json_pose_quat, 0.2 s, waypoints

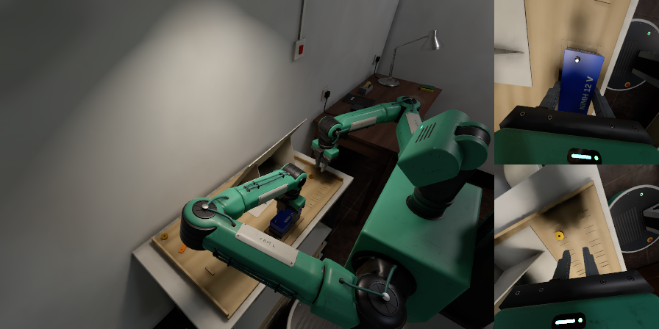R 418 -306 125, 1 0 -100, -95 31 0, 24. L 411 -15 82, 1 0 -100, -100 6 -1, 57. Camera 137 567 882, 47 -59 -65, -79 -62 -1
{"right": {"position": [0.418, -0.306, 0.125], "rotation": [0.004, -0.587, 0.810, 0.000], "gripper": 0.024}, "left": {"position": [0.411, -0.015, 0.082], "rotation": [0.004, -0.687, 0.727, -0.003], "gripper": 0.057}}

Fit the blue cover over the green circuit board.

{"right": {"position": [0.418, -0.305, 0.125]}, "left": {"position": [0.411, -0.015, 0.079], "gripper": 0.051}}
